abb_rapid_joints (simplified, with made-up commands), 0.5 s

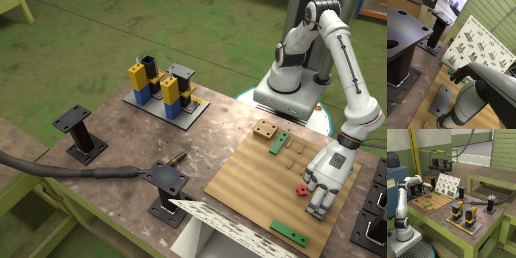R joints -37 27 80 -50 58 46, 673 366 73, 1 -1 -100, 99 -12 1, 118, tips 21 -3 177, 34 136 178, 9 136 178, -14 57 94, -30 55 84. Torso joints 172. Base. Camera 1283 312 981, -53 -39 -76, -54 84 -5
MoveAbsJ [-37.3,26.6,80.3,-49.9,58.5,45.6], v10, fine, tool0;
g_MoveTo 117.7;
Set_thumb [20.9,-3.1,176.6];
Set_index [34.0,135.7,178.1];
Set_middle [9.2,136.2,178.0];
Set_ring [-13.9,57.2,94.0];
Set_little [-30.1,55.3,84.3];
Set_torso [171.7];
Set_base [0.0,0.0,0.0];

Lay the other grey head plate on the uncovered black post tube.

MoveAbsJ [-37.3,26.5,81.0,-49.8,57.6,46.4], v10, fine, tool0;
g_MoveTo 117.6;
Set_thumb [21.0,-3.1,176.6];
Set_index [34.0,135.4,178.1];
Set_middle [9.2,135.8,178.2];
Set_ring [-14.0,57.3,94.0];
Set_little [-30.2,55.6,84.0];
Set_base [0.0,-0.1,0.0];
